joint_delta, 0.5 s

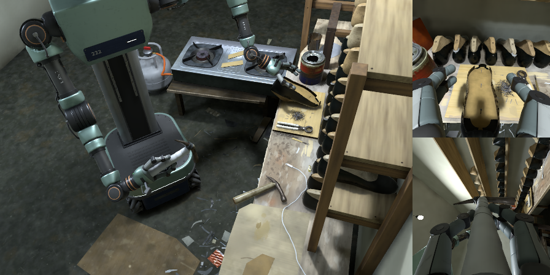R joints 24 -4 31 110 -94 54, 495 19 227, 11 92 37, 5 37 -93, 18, tips 0 -17 145, 12 20 146, -12 18 147. L joints -60 70 91 -42 -44 -123, 283 713 151, 60 63 -50, 73 -69 0, 92, tips 0 55 146, 12 -53 147, -12 -53 147. Torso joints 527. Camera 1352 -122 1281, -63 22 -75, 43 90 -10

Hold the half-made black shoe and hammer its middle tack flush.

R500499498503498499485t500521489i500481493m500480492 L540451479498556447491t500495500i500504500m500504500
